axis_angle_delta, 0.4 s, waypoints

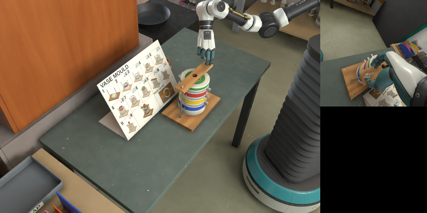R 584 -263 252, 0 -1 -100, 37 93 -1, 42, tips 15 18 124, 24 76 125, 6 75 125, -10 40 67, -21 39 60. Base. Camera 1246 722 1148, -27 -64 -72, -92 39 0

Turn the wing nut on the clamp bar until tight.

position: -0.3 -0.6 -0.6; rotation: 0.01 0.01 1.00 22.2; gripper: 4.3; thumb: 0.0 0.0 0.0; index: 0.0 0.0 0.0; middle: 0.0 0.0 0.0; ring: 0.0 0.0 0.0; little: 0.0 0.0 0.0
base: 0.0 0.0 0.0
